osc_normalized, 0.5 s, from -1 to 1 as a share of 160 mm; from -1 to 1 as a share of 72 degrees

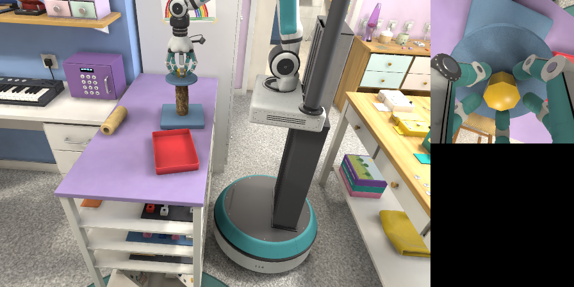R 482 52 1038, 0 0 -100, 28 96 0, 50, tips 0 -33 146, 31 -10 146, 20 27 147, -19 27 146, -32 -10 147. Base. Camera 132 1165 1505, 13 -80 -59, -98 -20 4

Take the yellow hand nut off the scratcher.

[-0.004, 0.004, -0.003, -0.004, 0.000, -0.801, 0.36, 0.000, 0.000, 0.000, 0.000, 0.000, 0.000, 0.000, 0.000, 0.000, 0.000, 0.000, 0.000, 0.000, 0.000, 0.000, 0.000, 0.000, 0.000]
